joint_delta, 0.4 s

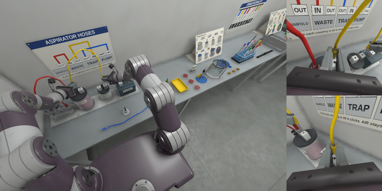R joints -2 48 24 75 120 46 30, 662 -28 244, 65 65 -39, 70 -71 0, 14. L joints 12 34 34 79 121 45 30, 657 174 287, 80 -46 -39, -50 -87 -1, 15. Torso joints 850. Base. Camera 8 -32 864, 50 -25 -83, -45 -89 0

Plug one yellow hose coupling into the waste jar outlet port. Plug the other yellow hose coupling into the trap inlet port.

R494499507502513502488486 L492496508504515501487485 B500500500
